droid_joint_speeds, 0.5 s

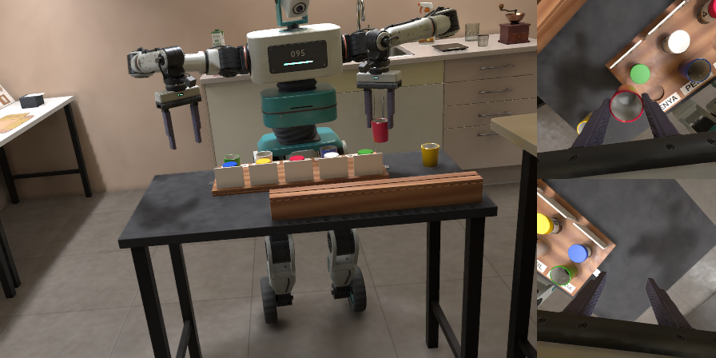R joints 117 76 -106 107 99 -98 3, 401 -399 184, 0 0 -100, 47 -88 0, 74. L joints 112 53 -104 120 103 -87 28, 387 216 162, 1 0 -100, -60 -80 -1, 57. Torso joints 356. Base. Camera 1979 -219 642, -93 4 -36, 8 99 -10

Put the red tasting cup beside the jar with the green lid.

[0.00, 0.00, 0.00, 0.01, 0.00, 0.01, 0.00, 0.42, -0.19, -0.14, -0.16, 0.50, -0.34, 0.30, 0.64, 0.58, 0.003, 0.000, 0.000, 0.000]
